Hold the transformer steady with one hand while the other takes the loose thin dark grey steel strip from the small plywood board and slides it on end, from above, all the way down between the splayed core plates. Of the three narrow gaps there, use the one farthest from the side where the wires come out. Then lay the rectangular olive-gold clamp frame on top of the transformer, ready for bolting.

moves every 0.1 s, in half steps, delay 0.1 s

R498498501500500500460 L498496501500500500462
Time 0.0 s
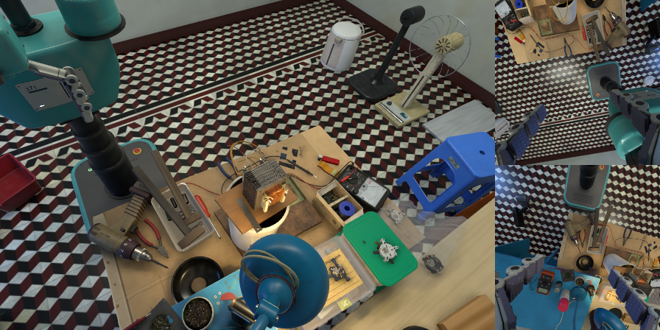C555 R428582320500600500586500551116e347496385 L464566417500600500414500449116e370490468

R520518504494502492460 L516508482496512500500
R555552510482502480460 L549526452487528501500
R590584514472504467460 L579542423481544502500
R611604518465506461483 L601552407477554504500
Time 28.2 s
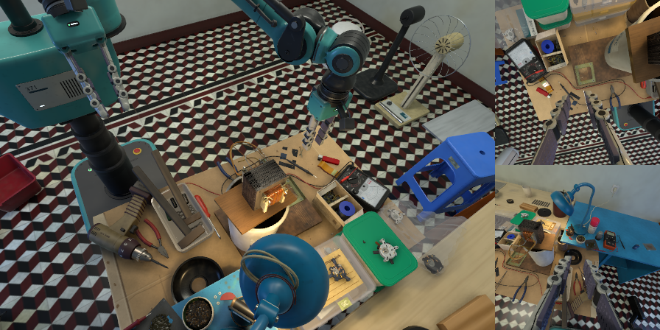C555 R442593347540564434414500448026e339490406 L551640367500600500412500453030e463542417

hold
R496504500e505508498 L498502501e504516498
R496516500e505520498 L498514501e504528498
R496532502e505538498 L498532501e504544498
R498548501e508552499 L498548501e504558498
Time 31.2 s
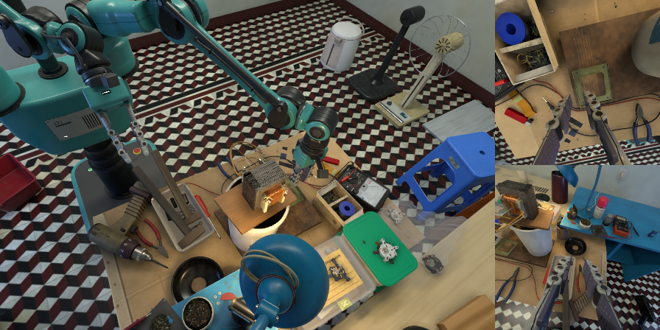C555 R442630347540564434414500448026e339526406 L552689367500600500412499453024e466587415

L497546499
L498526501
hold
hold
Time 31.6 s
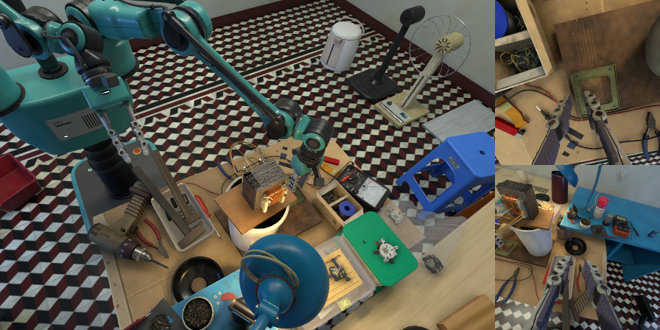C555 R442630347540564434414500448026e339526406 L552697367500600500412499453024e467593414

L498498501
L498496501500500500476
hold
hold
hold
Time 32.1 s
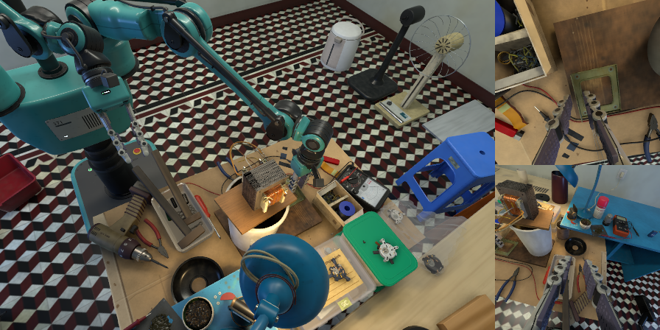C555 R442630347540564434414500448026e339526406 L552699367499600500412499453021e467594414

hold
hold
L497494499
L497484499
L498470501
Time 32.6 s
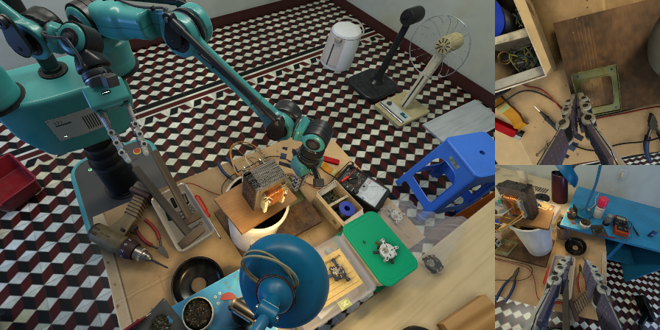C555 R442630347540564434414500448026e339526406 L552699367499600500412499453000e467594414

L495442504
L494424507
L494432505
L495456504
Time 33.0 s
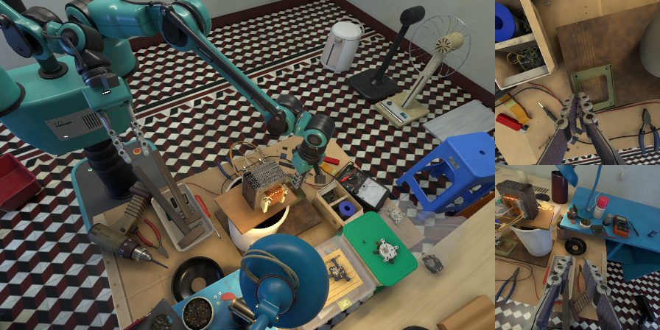C555 R442630347540564434414500448026e339526406 L552692367500600500412499453004e466589415

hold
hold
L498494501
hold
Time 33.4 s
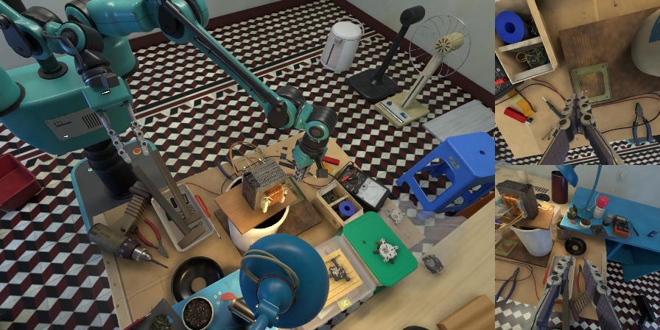C555 R442630347540564434414500448026e339526406 L551688368499600500412499453000e466585416

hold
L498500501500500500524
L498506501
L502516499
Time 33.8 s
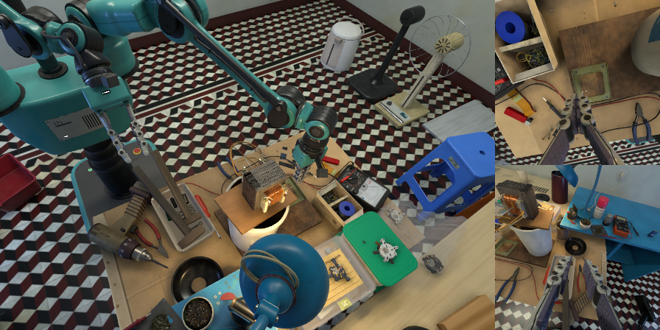C555 R442630347540564434414500448026e339526406 L551687368499600500412499453000e466585416

L503526497
L503534497501502497500
L501540497
L500538500
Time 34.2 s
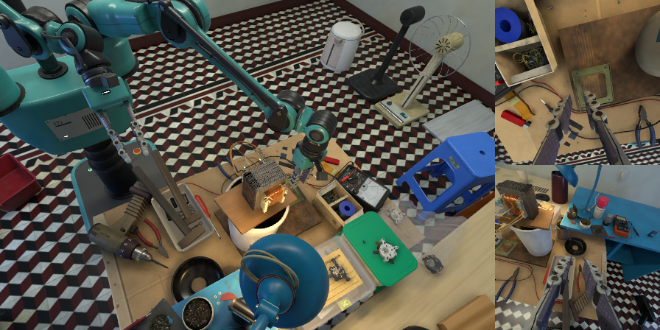C555 R442630347540564434414500448026e339526406 L552691367499600500412499453024e466589415

L498532501500500500500
L498522501
L498514501
hold
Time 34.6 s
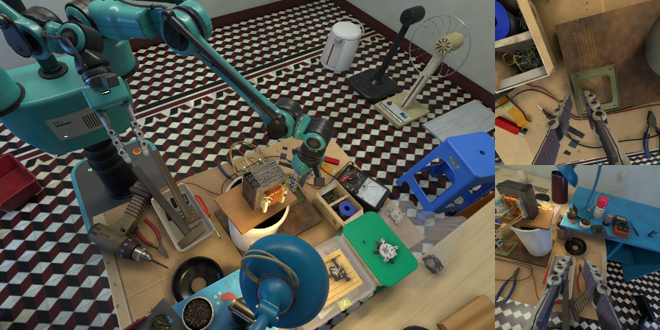C555 R442630347540564434414500448026e339526406 L552697367500600500412500453024e467593414

hold
hold
L496496502500500500476
hold
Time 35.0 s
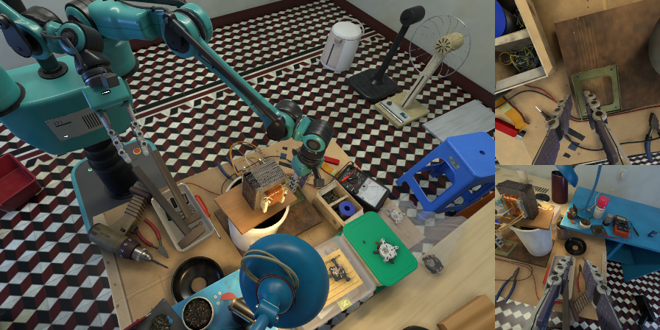C555 R442630347540564434414500448026e339526406 L552698367500600500412500453024e467594414

hold
L498496501
hold
hold
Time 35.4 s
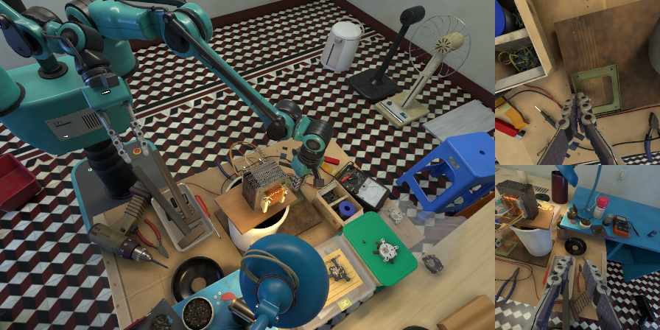C555 R442630347540564434414500448026e339526406 L552699367500600500412500453000e467594414

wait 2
L498490501
L498482501
L496468502
L496452502499498498500
L495422504499492498500
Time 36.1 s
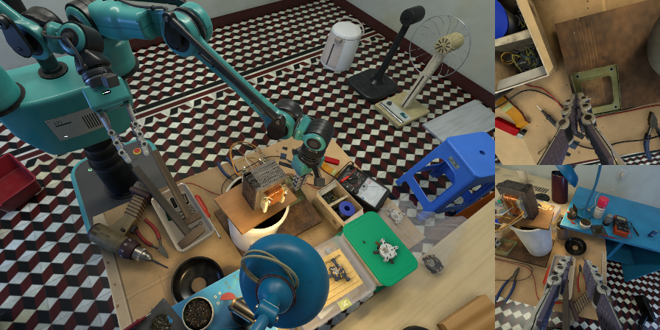C555 R442630347540564434414500448026e339526406 L552697367500600500412500453000e467593414

L494394507500484500500
L493372508500476500500
L492362510500472500500
L493358508500466500500
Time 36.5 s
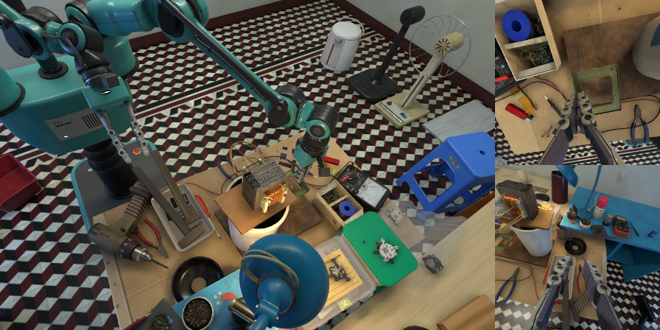C555 R442630347540564434414500448026e339526406 L552684368500600500415500447000e465583416

L494358505500460500500
L495358502500454500500
L494360501500450500500
L493360499500448500500
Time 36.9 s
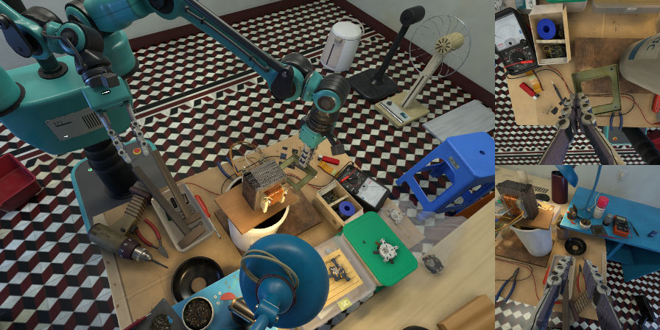C555 R442630347540564434414500448026e339526406 L551665369500600500425500434000e461572418

L493360499500448500500
L493360499500448500500
L494362501499448498500
L494362501499448498500
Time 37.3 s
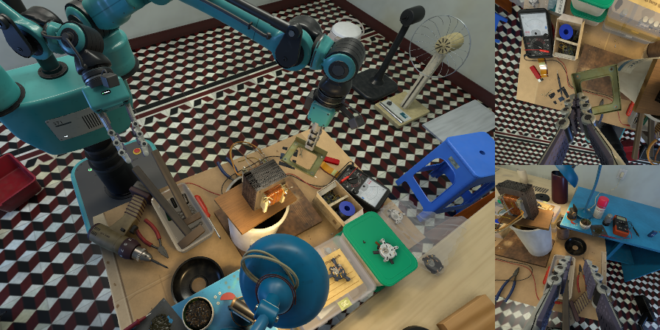C555 R442630347540564434414500448026e339526406 L551641368500600500449500414000e458565420

L493364499499448498500
L485374491500448500500
L472390482500446500500
L447424465500446500500
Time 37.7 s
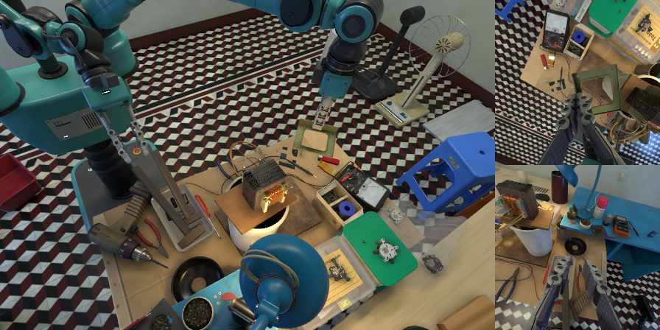C555 R442630347540564434414500448026e339526406 L550621368500600500474500403000e456563420

L423454447500446500500
L404478433500448500500
L397488428500448500500
L394494425500448500500
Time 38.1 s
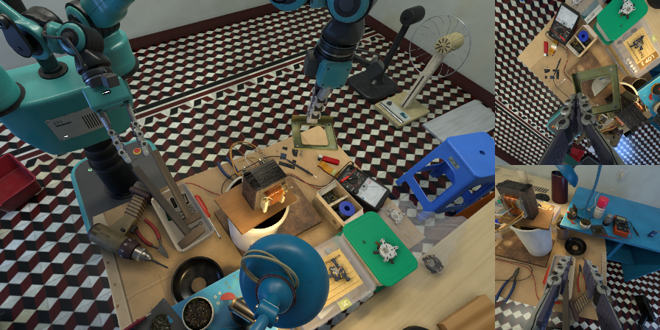C555 R442630347540564434414500448026e339526406 L541612361500600500503500400000e451557419

L394496425498448501500
L392496426498448501500
L395498427498448501500
L405508435500454500500
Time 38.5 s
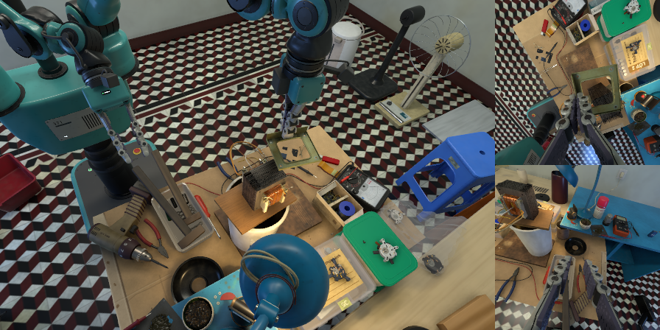C555 R442630347540564434414500448026e339526406 L525612350500600500530500405000e441550417

L421518446500462500500
L447526465500476500500
L469526481498486501500
L486522493
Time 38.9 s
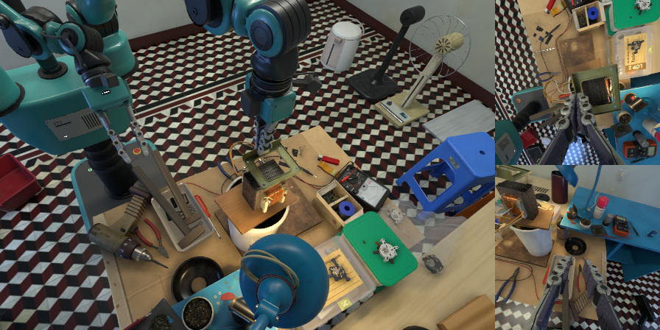C555 R442630347540564434414500448026e339526406 L512614340500600500550500414000e435546415

L493514499
L496506500
hold
hold
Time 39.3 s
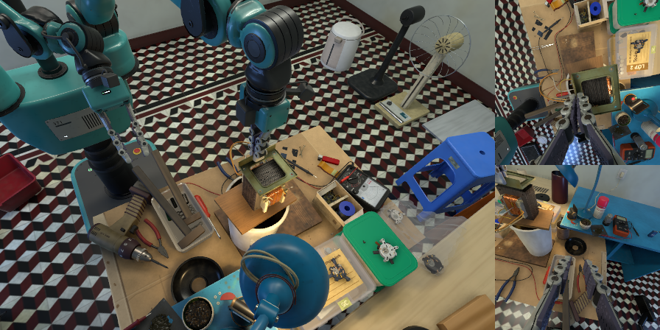C555 R442630347540564434414500448026e339526406 L511618339500600500553500415000e434546415

hold
L498498501
L498502501
L498506501
L498508501
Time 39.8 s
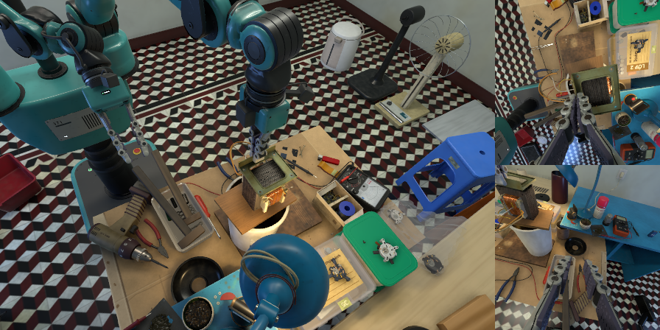C555 R442630347540564434414500448026e339526406 L511618339500600500553500415000e434546415

L498508501
L498508501
L496508502
L496508502
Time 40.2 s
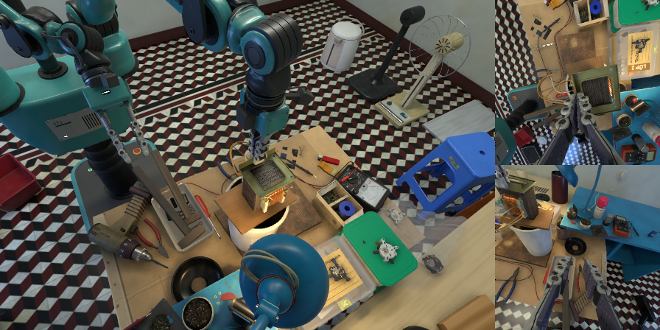C555 R442630347540564434414500448026e339526406 L511620339500600499553500415000e435546415

L498496501500500500500
hold
hold
L497494499502500499500
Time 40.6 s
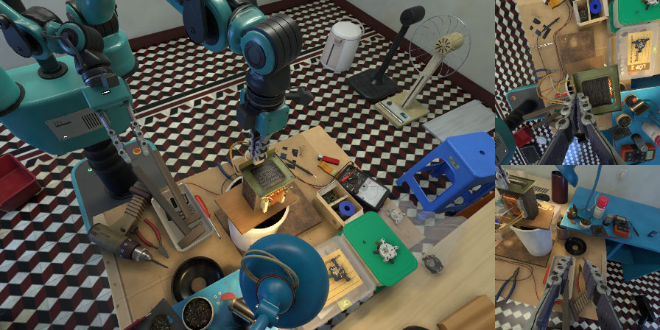C555 R442630347540564434414500448026e339526406 L511620339500600499553499415000e435546415

L496496500
hold
L496496502500500500510
L496498502502500499500
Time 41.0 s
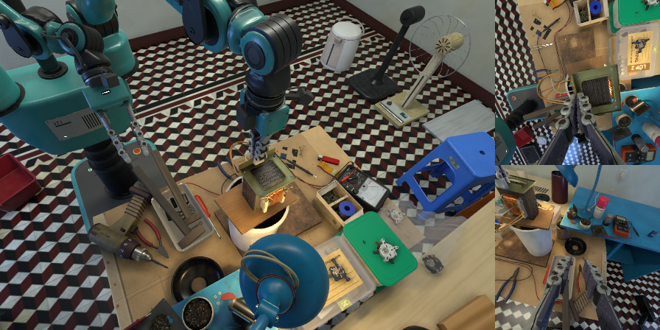C555 R442630347540564434414500448026e339526406 L511620339500600499553499415000e435546415

hold
hold
L496498500500500500504
L496474506
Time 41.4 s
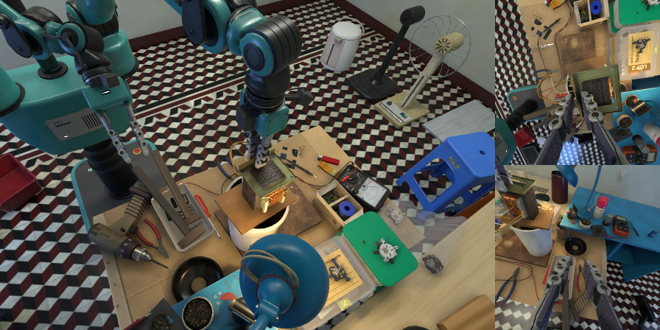C555 R442630347540564434414500448026e339526406 L511620339500600500553500415019e435547414

L493440514
L489418538
L480418568
L475428595
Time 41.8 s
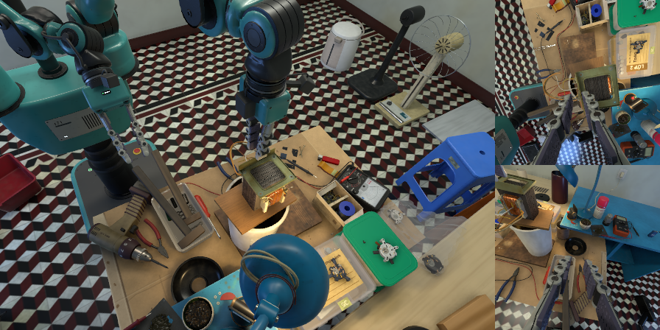C555 R442630347540564434414500448026e339526406 L511614341500600500553500415020e433545416

L472436609
L473446600
L476458579
L484472551
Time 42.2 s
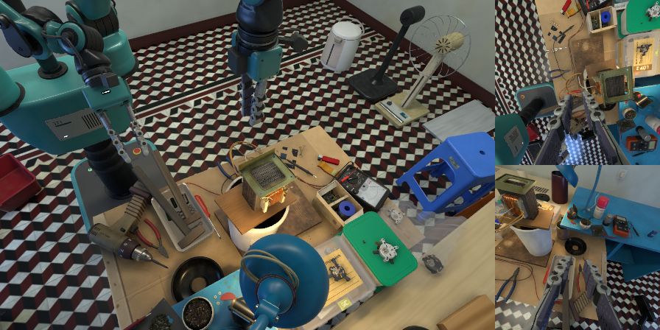C555 R442629347540564434414500448026e339526406 L507603358500600499553499415020e426536427

hold
hold
hold
hold
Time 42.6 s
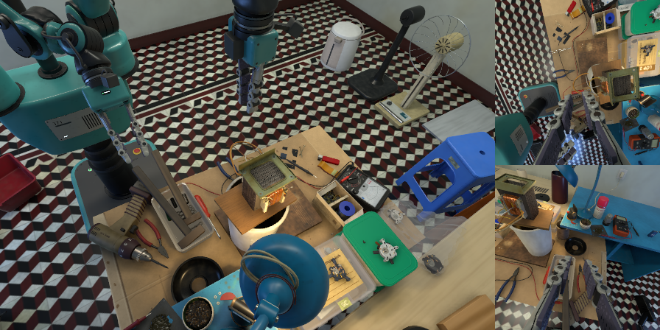C555 R442630347540564434414500448026e339526406 L506601362500600500553500415020e423533431

hold
hold
hold
hold
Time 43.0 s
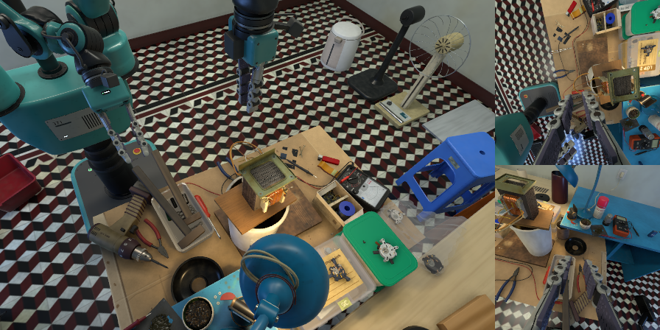C555 R442630347540564434414500448026e339526406 L506601362500600500553500415020e423533431

hold
hold
hold
hold
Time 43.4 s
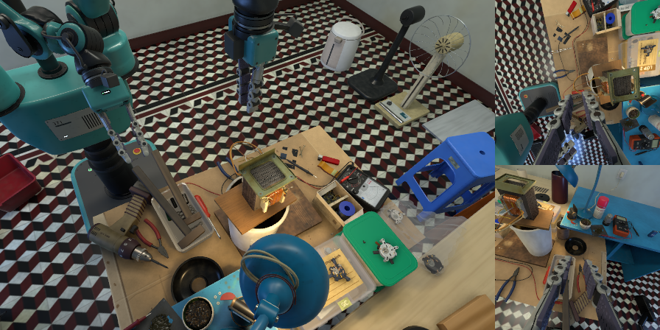C555 R442630347540564434414500448026e339526406 L506601362500600500553500415020e423533431

done
